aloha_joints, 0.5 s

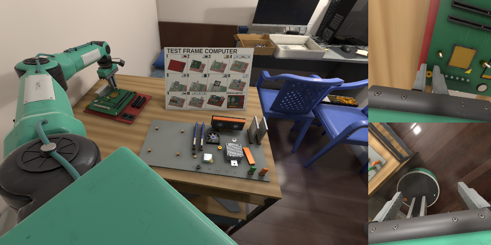R joints 113 56 -91 124 -70 97 -111, 442 -235 283, 0 0 -100, 0 -100 0, 110. L joints 73 79 -86 44 96 -79 -101, 454 865 44, 0 0 -100, -91 -41 0, 13. Torso joints 607. Base. Head 40 47. Camera 115 53 577, 52 44 -73, 64 -77 0
[1.282, 1.372, -1.495, 0.771, 1.680, -1.385, -1.759, 0.12, 1.965, 0.983, -1.590, 2.168, -1.215, 1.700, -1.935, 1.00, 0.607, 0.000, 0.000, 0.000, 0.697, 0.822]

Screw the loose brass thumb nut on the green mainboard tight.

[1.265, 1.377, -1.475, 0.780, 1.675, -1.385, -2.030, 0.08, 1.965, 0.983, -1.590, 2.168, -1.215, 1.700, -1.935, 1.00, 0.607, 0.000, 0.000, 0.000, 0.697, 0.822]
